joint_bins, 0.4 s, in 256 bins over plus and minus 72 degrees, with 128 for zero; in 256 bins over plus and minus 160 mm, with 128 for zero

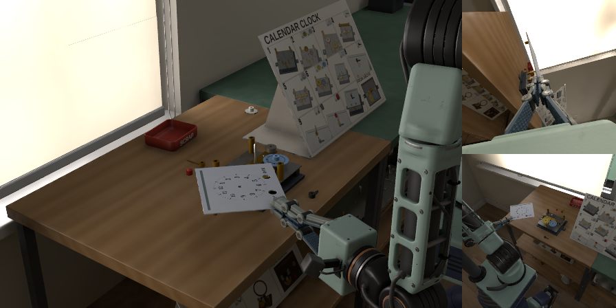R joints -85 49 5 128 -70 95 88, 290 249 114, 93 -36 0, 0 -1 100, 1. Torso joints 276. Base. Camera -146 1007 671, 51 -72 -46, -82 -58 0

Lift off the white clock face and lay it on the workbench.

125 147 129 116 129 127 136 0 128 128 128 128
